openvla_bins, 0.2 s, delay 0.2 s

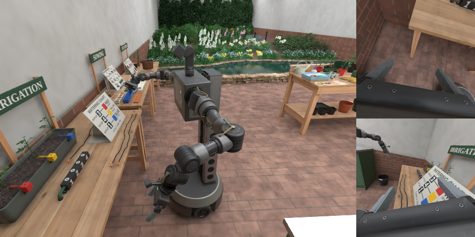R -448 -252 1614, -13 56 -82, -91 -39 -12, 110. L -120 372 778, -55 75 37, -6 -48 87, 110. Base. Camera 831, -3 -87 -48

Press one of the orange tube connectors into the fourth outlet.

128 128 128 128 128 128 255 128 128 128 128 128 128 255 128 128 119
